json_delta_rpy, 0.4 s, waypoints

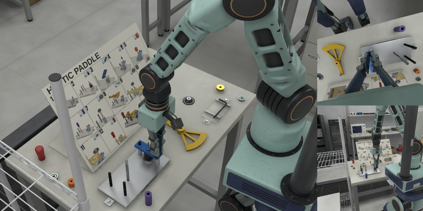R 323 127 87, 0 0 -100, 6 100 0, 8. Base. Camera -88 796 1008, 38 -62 -69, -86 -52 0

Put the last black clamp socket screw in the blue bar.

{"arm": {"position": {"x": -0.6, "y": -0.7, "z": -2.1}, "rotation": {"roll": -0.2, "pitch": -0.2, "yaw": -54.2}, "grip": 0.00}, "base": {"forward": -0.1, "left": 0.0, "turn_left": 0.0}}
